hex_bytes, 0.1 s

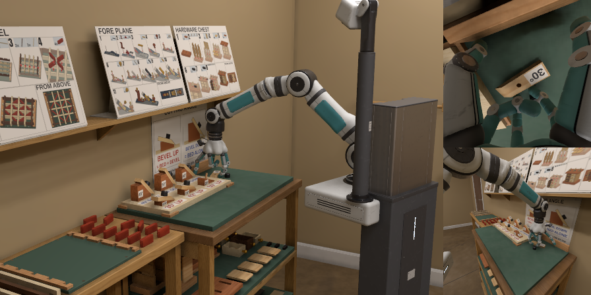R -32 616 2278, -2 100 0, 98 2 -19, 83, tips 0 -87 146, 109 -35 131, 18 25 146, -18 25 147, 20 6 93. Base. Camera 1473, 0 22 98, 100 0 0

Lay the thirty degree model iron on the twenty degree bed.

80180280C800800800790800800800800800800800800800800800800800800800800800800
